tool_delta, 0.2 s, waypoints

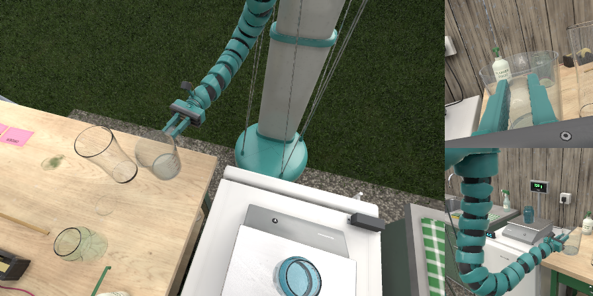R -191 562 395, -50 -10 -86, -87 0 50, 22. Camera 743, -4 86 51, 100 5 0

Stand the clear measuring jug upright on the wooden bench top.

R470500497500500500478
